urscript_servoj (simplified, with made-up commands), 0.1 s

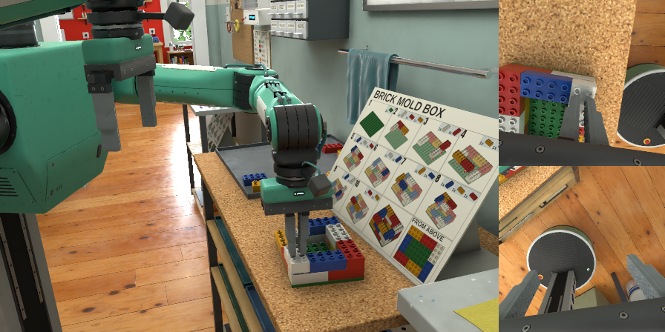R joints 127 58 -93 128 -57 100 -108, 382 -242 306, 0 0 -100, 0 -100 0, 110. L joints 86 1 -88 76 85 -89 2, 594 -121 67, 1 -2 -100, -96 -29 -1, 7. Torso joints 545. Base. Camera 649 -786 451, -18 92 -33, 98 18 -5
right: servoj([2.2247, 1.0180, -1.6306, 2.2389, -0.9906, 1.7420, -1.8800])
right: rq_move(0)
left: servoj([1.4932, 0.0167, -1.5374, 1.3185, 1.4785, -1.5557, 0.0279])
left: rq_move(239)
set_torso([0.545])
set_base([0.000, 0.000, 0.0000])

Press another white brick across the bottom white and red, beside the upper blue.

right: servoj([2.2239, 1.0181, -1.6310, 2.2381, -0.9913, 1.7416, -1.8811])
left: servoj([1.4790, 0.0149, -1.5450, 1.3127, 1.4661, -1.5431, 0.0256])
left: rq_move(236)
